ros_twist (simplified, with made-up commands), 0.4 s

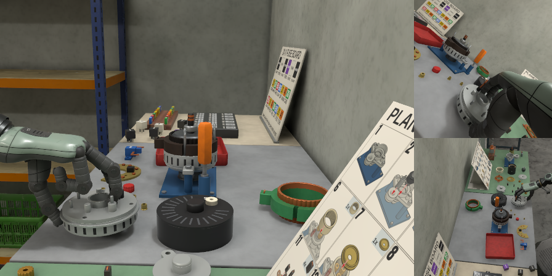R 341 -323 53, 32 -13 -94, 90 -26 35, 76, tips 20 8 148, 31 106 150, 8 101 150, -14 52 67. Base. Camera 238 -950 323, 45 86 -25, 89 -46 2

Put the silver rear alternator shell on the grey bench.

twist: {linear: {x: -0.014, y: -0.008, z: -0.041}, angular: {x: 0.00, y: 0.00, z: 0.00}}
gripper: {position: 0.061}
thumb: {thumb_x: 0.000, thumb_y: 0.000, thumb_z: 0.000}
index: {index_x: 0.000, index_y: 0.000, index_z: 0.000}
middle: {middle_x: 0.000, middle_y: 0.000, middle_z: 0.000}
ring: {ring_x: 0.000, ring_y: 0.000, ring_z: 0.000}
cmd_vel: {linear: {x: 0.000, y: 0.000}, angular: {z: 0.000}}
